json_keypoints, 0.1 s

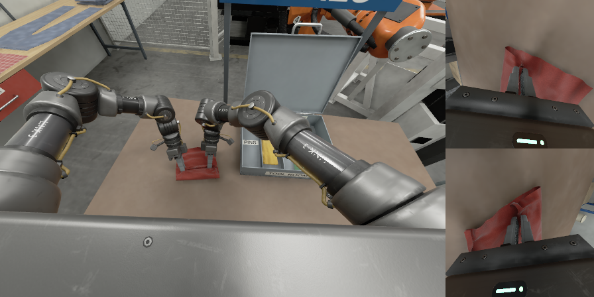R 433 76 842, -54 8 -84, -84 -9 53, 8. L 411 200 845, -51 -19 -84, 84 9 -53, 6. Base. Head 2 58. Camera 119 3 1492, 53 2 -85, 4 -100 0
{"right": {"points": [497.5, 65.7, 943.2, 444.8, 77.0, 835.1, 421.6, 74.6, 849.7]}, "left": {"points": [472.7, 223.7, 945.2, 422.4, 201.7, 837.7, 400.3, 199.2, 851.7]}, "base": [0.0, 0.0, 0.000], "head": [0.036, 1.013]}

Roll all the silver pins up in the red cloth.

{"right": {"points": [497.5, 65.6, 943.4, 444.8, 77.0, 835.3, 421.9, 74.7, 849.6]}, "left": {"points": [472.6, 223.8, 945.2, 422.4, 201.9, 837.6, 400.2, 199.4, 851.7]}, "head": [0.038, 1.013]}
